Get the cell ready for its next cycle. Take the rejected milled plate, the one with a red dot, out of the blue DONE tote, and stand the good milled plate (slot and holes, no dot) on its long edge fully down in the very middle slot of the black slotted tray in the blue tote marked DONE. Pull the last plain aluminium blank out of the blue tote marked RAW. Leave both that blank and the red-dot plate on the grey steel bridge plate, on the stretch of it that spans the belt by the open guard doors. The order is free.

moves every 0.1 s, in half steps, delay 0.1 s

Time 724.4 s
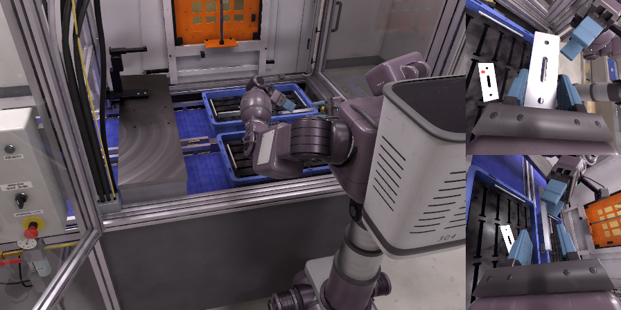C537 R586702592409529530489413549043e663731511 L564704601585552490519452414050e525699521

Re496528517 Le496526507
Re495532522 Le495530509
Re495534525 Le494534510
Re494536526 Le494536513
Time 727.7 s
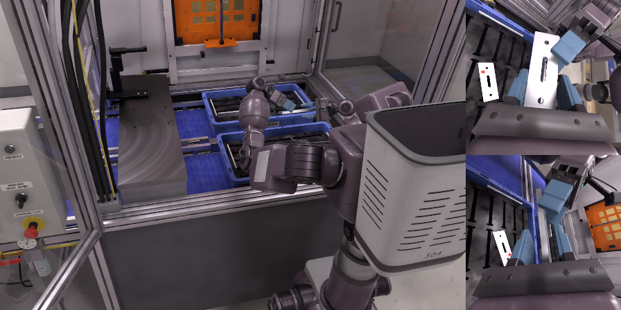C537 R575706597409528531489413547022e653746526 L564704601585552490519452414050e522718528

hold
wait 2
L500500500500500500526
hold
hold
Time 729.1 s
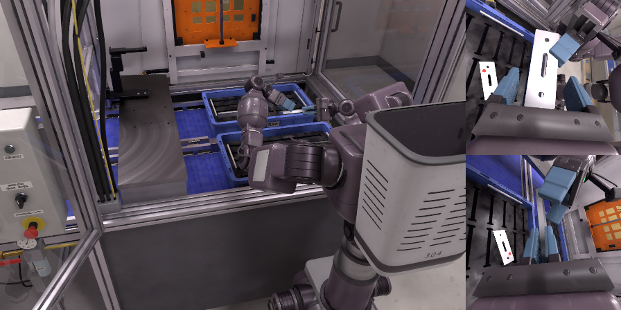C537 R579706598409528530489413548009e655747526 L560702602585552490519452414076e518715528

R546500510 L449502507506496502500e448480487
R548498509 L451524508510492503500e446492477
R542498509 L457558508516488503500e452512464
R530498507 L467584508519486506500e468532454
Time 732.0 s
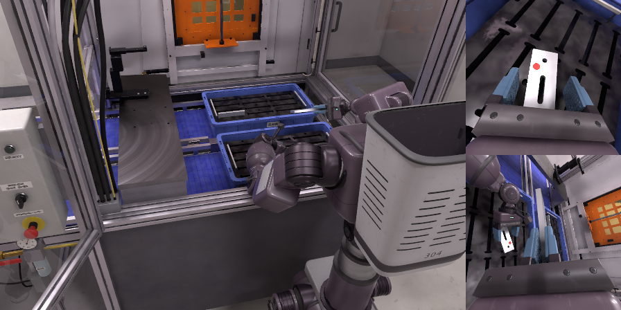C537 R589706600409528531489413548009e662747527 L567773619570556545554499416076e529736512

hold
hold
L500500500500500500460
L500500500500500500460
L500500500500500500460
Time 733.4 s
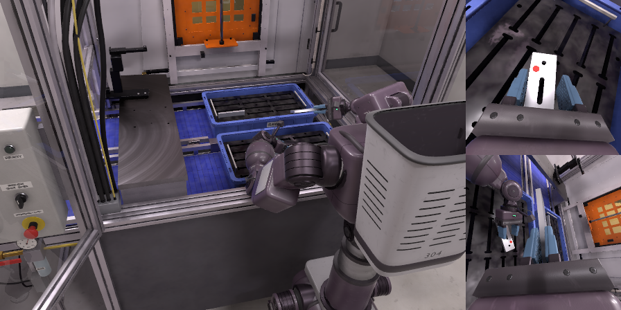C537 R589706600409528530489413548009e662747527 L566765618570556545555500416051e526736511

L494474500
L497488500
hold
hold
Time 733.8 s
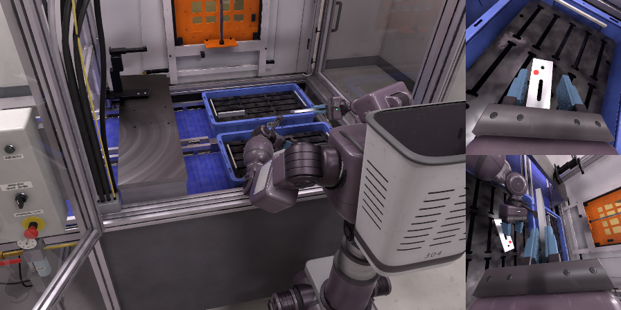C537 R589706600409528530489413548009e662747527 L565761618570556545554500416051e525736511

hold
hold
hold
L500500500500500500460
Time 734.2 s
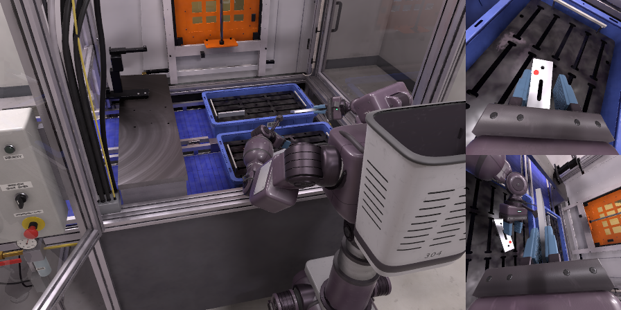C537 R589706600409528530489413548009e662747527 L565761618570556545554500416040e525736511

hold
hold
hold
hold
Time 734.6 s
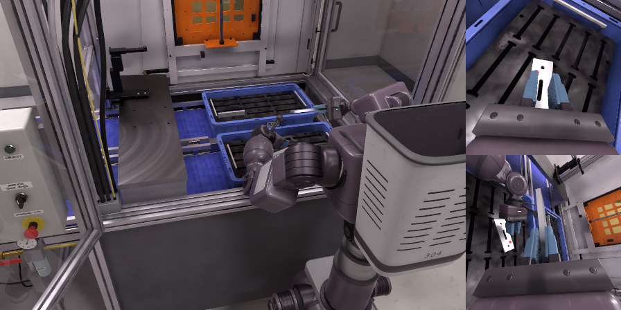C537 R589706600409528530489413548009e662747527 L565761618570556545554500416000e525736511

hold
L501502498500500500540
L501504498500500500540
L500508500500500500540
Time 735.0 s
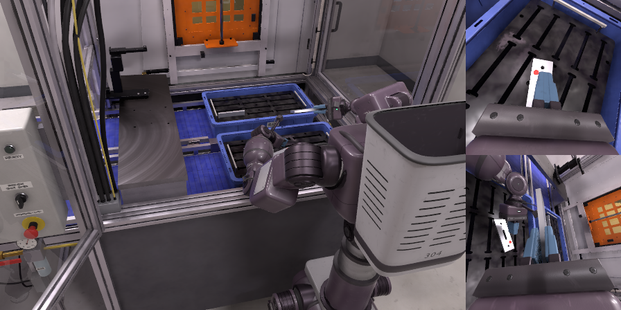C537 R589706600409528530489413548009e662747527 L565762618570556545554500416000e525736511

L500510500500500500540
L500512500500500500540
L501512498500500500540
L501512498500500500540
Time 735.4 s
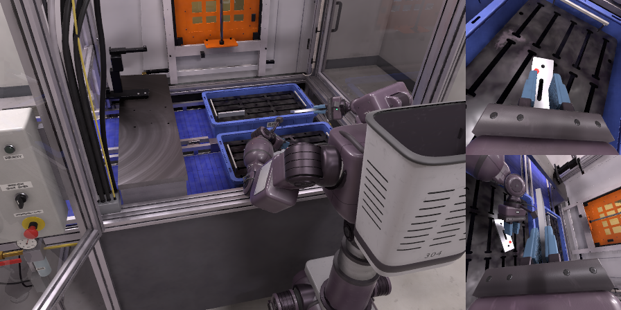C537 R589706600409528530489413548009e662747527 L565764618570556545554500416038e526736511

L501512498500500500538
L501514498
L500514500
L503520500
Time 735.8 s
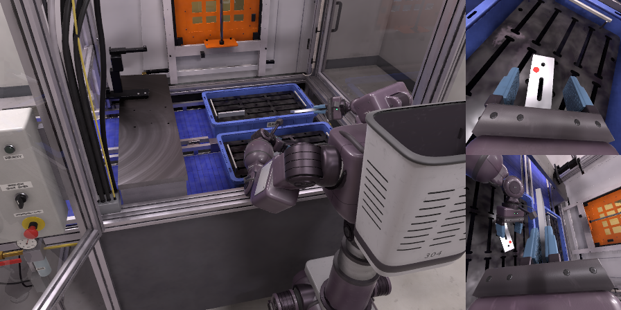C537 R589706600409528530489413548009e662747527 L565767618570556545554500416076e526737511

L504524501
L506530502
L505528504
L505522504
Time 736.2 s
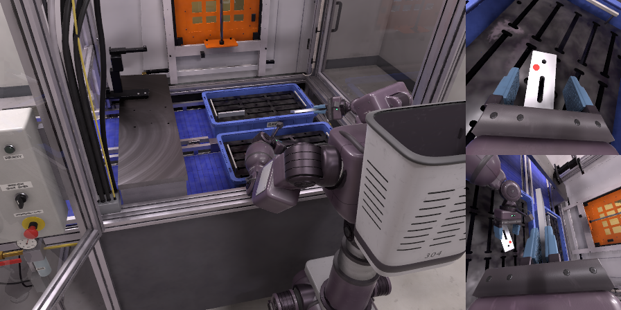C537 R589706600409528531489413548009e662747527 L566772618570556545554500416076e529737512

L503512503
L502506501
L500502500
hold
L498502499500500500460
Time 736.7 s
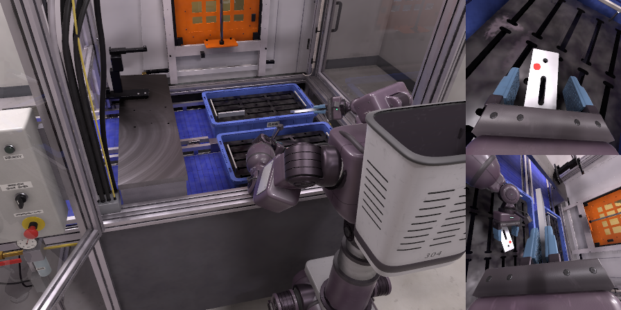C537 R589706600409528530489413548009e662747527 L567773619570556545554500416076e530736512

L498502499500500500460
L500502500500500500460
L501502498498500499460
L501502498498500499460
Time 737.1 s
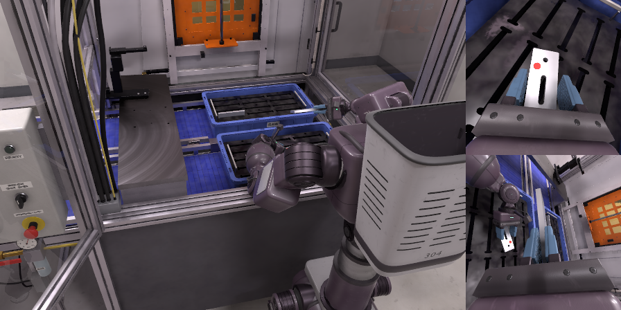C537 R589706600409528530489413548009e662747527 L566774619570556545554500416050e529736512

L501502498498500499490
L501500498500500500490
L498490499500500500490e489496501
L496476499e483496499
L492454501
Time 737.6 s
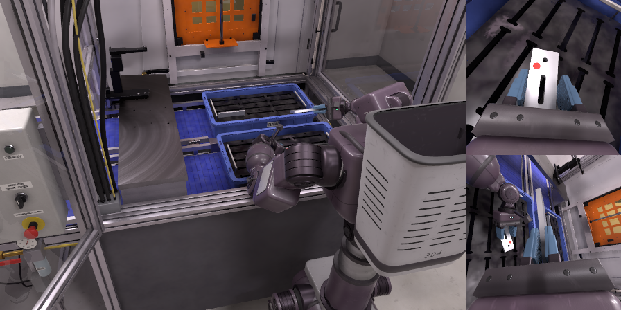C537 R589706600409528530489413548009e662747526 L566772619570556545554500416050e528736512

L490444497
L490446497
L494462498
L496480502
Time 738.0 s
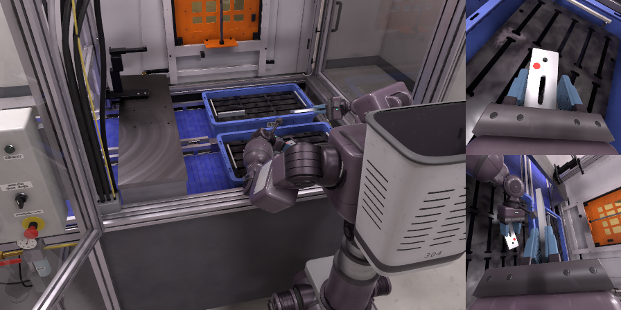C537 R589706600409528530489413548009e662747527 L565763618570556545554500416050e524736511

L499492502
hold
hold
L487494497500498500500
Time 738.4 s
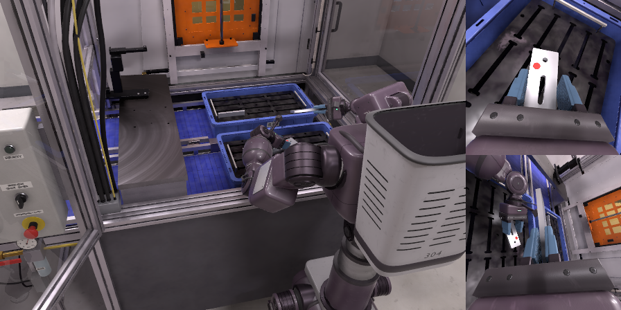C537 R589706600409528530489413548009e662747527 L564761618570556545554500416050e524735511

L471486497501494498500
L447476492505488497500
L428466489508484496500
L408458485510480495500
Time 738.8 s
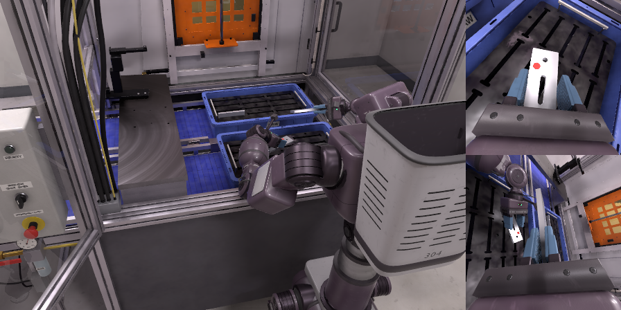C537 R589706600409528530489413548009e662747527 L553756616566553553562502421050e519737506

L397450486512476495500
L391450483514474493500
L389448482514474493500
L389448482511474493500
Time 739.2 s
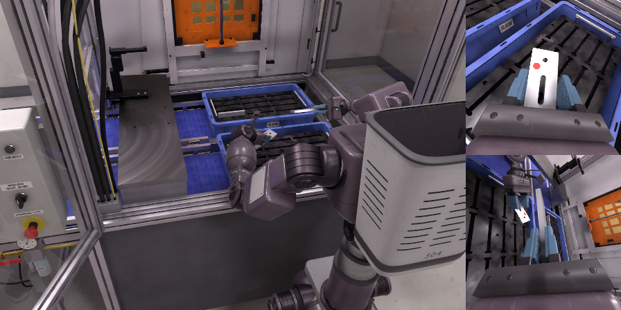C537 R589706600409528530489413548009e662747526 L533747613559545567573505432050e510739497

L389448482512474495500
L388450484512474495500
L386450482512474495500e463494466
L388452481511474493500e463490469
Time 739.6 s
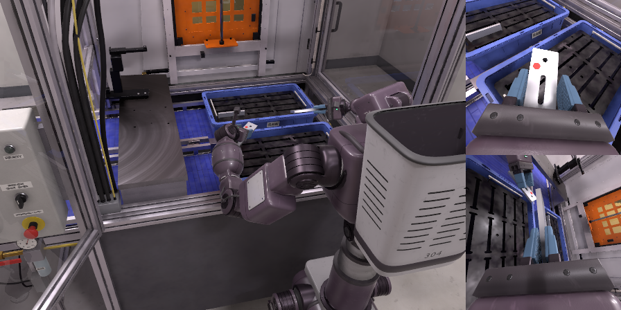C537 R589706600409528530489413548009e662747527 L511737610547537580585507447050e503738489

R500500500 L386456479508474494500
R497506503496500499500 L384468475501472496500
R493516505490498499500 L382476476497472497500
R486528507483498499500 L380484474494470498500
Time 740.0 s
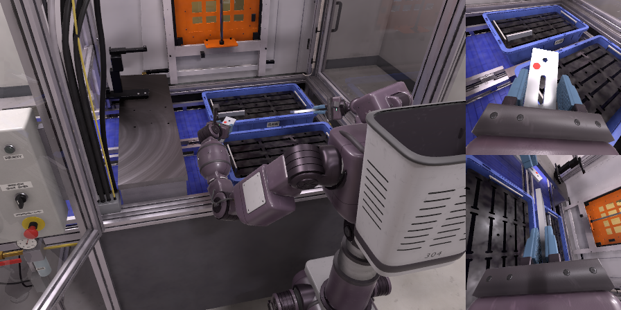C537 R588708601409529529488414550009e661747527 L487729605532534588593505464050e496736484

R481538507476496498500 L379490473491470498500
R475550511468496494500 L378492470488470498500
R471558515464494493500 L378492470488470498500
R469562515461494493500 L378492470488470498500
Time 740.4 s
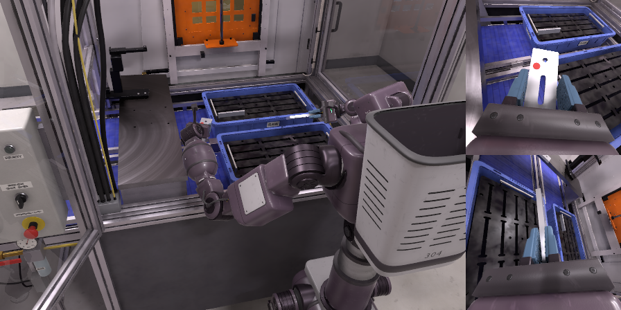C537 R583718603409538520484427566009e659745529 L462728600514540591599502484050e489731481

R470562514461494493500 L378492470490470499500
R471560515461496490500 L380490469490470499500
R473562519461498490500 L380492469488470498500e463464497
R473562522462500489500 L380492469490470497500e463458503
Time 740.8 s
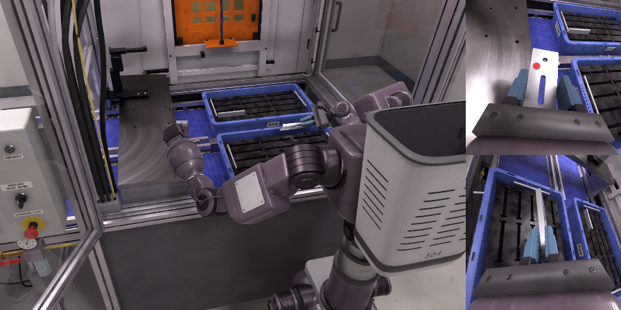C537 R577732607412547503478452585009e654742533 L435726593494548588600500507050e483725480

R474564525464502487500 L378492467488470498500e467456508
R474562528465504486500 L383494468488472498500e473456514
R475564529463504485500 L390500469490474499500e474456518
R475564529465504483500 L404514477493478499500e480462520
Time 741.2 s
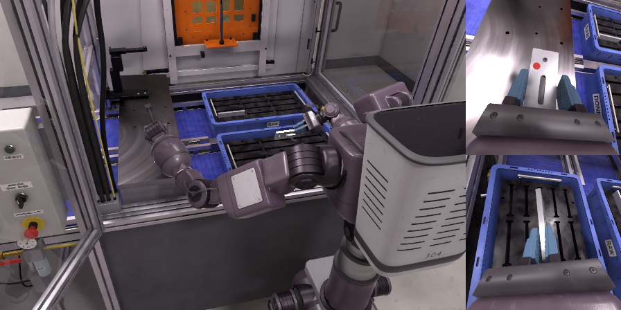C537 R572744612416555493476475594009e649736540 L414725587480553582597499524050e476716482

R475562526466504484500 L420524480493484499500
R480564520472504487500 L445538485496490499500
R484558518479504490500 L464544490
R492552512487502494500 L483544496500498500500
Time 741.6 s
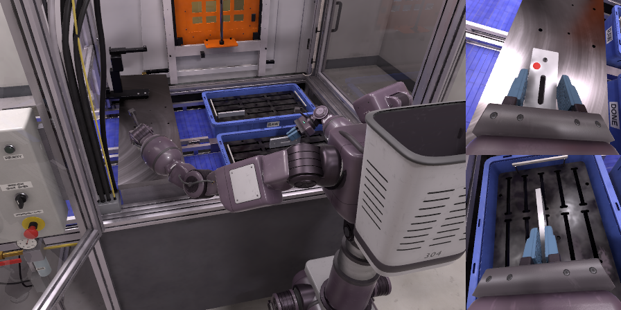C537 R568757616422560484477497597009e643728547 L401732584474556579595499532050e475711487

R495542506493502496500 L491532498
R499530502 L498518499
R500518500 L500510500500500500526
R500510500
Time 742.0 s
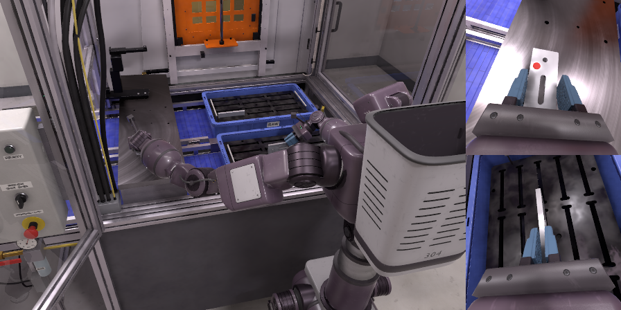C537 R568764617423561482478500598009e641725549 L400736584473555579595500532050e476711488

hold
hold
hold
L497510497
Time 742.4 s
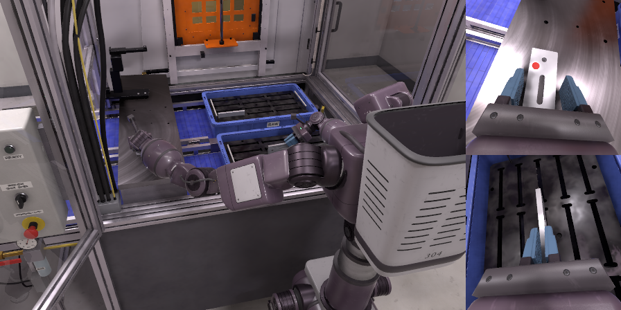C537 R568764617423561482478500598009e641725549 L401736584474555579595500532075e476711488

hold
hold
L496508499
L496502499
L496492499
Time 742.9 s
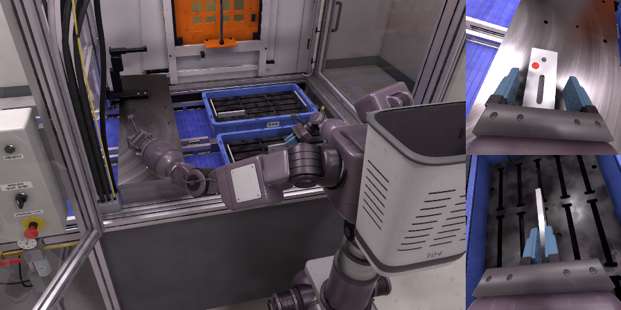C537 R568764617423561482478500598009e641725549 L400736584473556579595500532075e476711488

L500470500
L509448502
L517434504
L522436505
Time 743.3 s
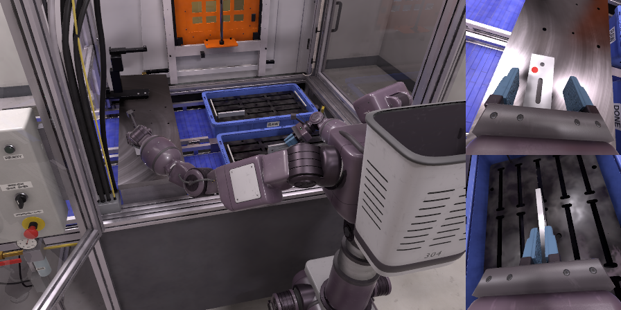C537 R567764617423561482478500598009e641725549 L402726584474556579595499532076e474711486

R500500500 L519446506
L516462503
L510480501
hold
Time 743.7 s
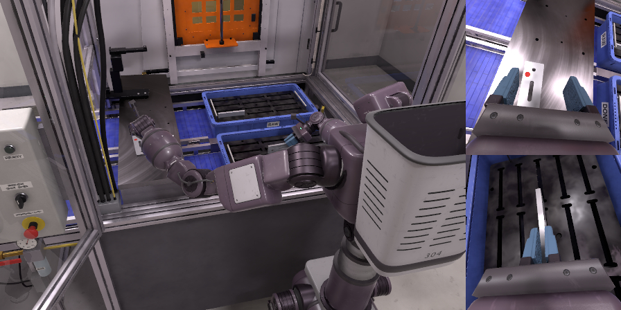C537 R568764617423561482478500598009e641725548 L405719585474556579595499532076e473710485

hold
R503502500
R504504501
R507510501
R507512501
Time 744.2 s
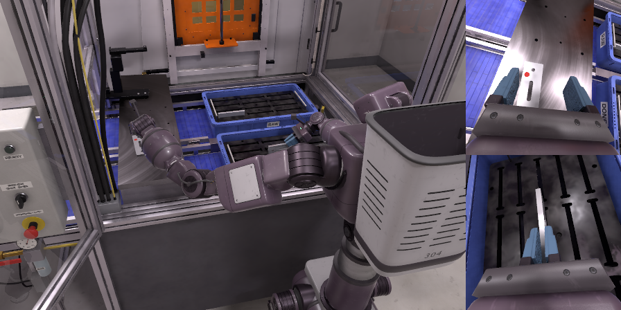C537 R568765617423561482478500598009e642725549 L405719585474556579595499532076e473710485

R506514500
R502512501
R497512500
R497514500499500502500
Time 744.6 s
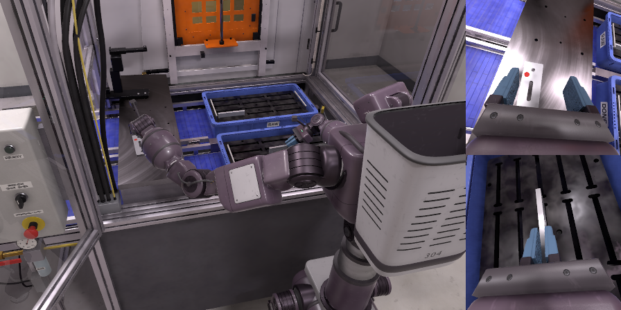C537 R569768617423561482478500598009e641725549 L405719585474556579595499532076e473710485

R498516499499500504500
R500518500499500507500
R500520500499500507500
R498522499
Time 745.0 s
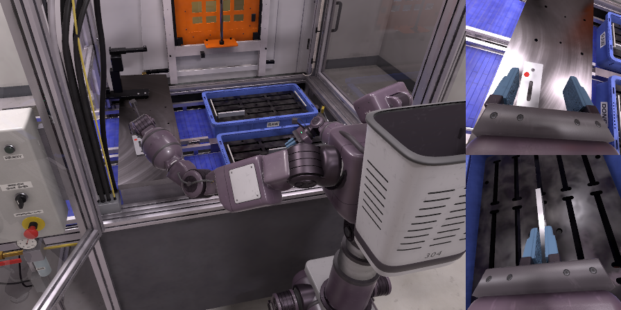C537 R569772618420558482478500598009e641724550 L405719585474556579595499532076e473710485

R498520499
R497516497
hold
hold
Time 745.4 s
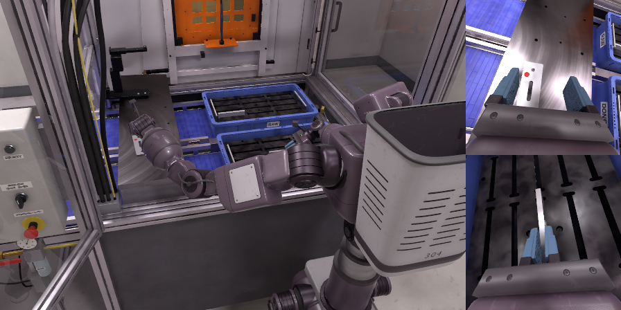C537 R569774618420558482478500598009e640722551 L405719585474556579595499532076e473710485

hold
R498506499499500502531 L499500502
hold
hold
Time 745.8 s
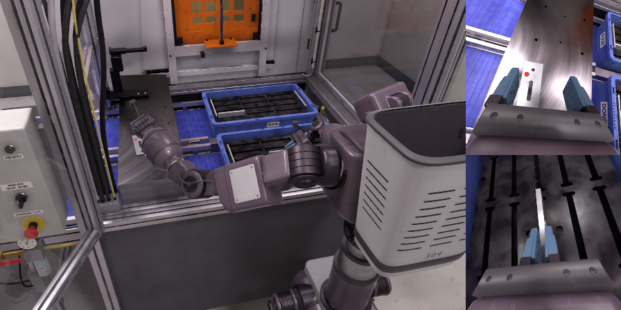C537 R569774618420558482478500598009e640722551 L405719585474556579595499532076e473710485

hold
R498506499
hold
hold
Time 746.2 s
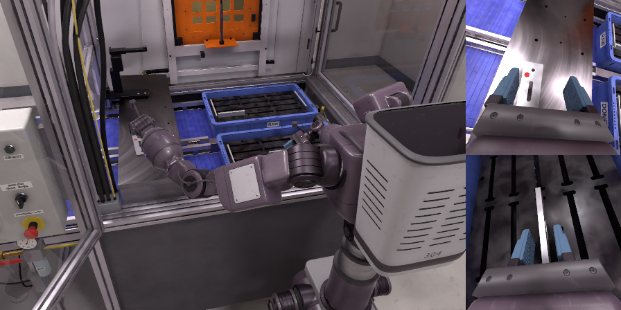C537 R569775617420557482478501598040e640722551 L405719585474556579595499532076e473710485

hold
R500496500 L506502502500502500460
R503486500 L518500510500504500460
R506470500501502498500 L538498520498510499460
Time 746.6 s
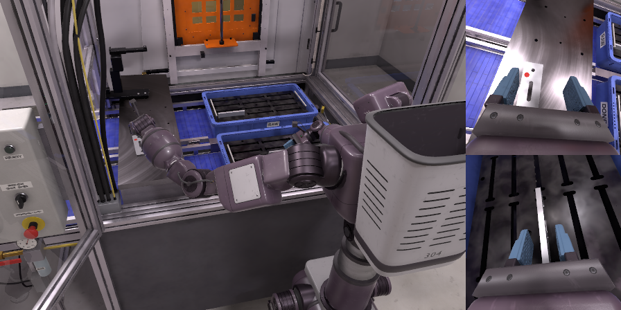C537 R569775617420557482478501598040e640723550 L405719585474556579595499531076e474711485

R510454495500504497500 L559498532497516497460
R510440482500510497540 L577498539497520497460e509508508
R509432471500516497540 L586498544497522497460
R508430462501520496540 L590496545497524497469
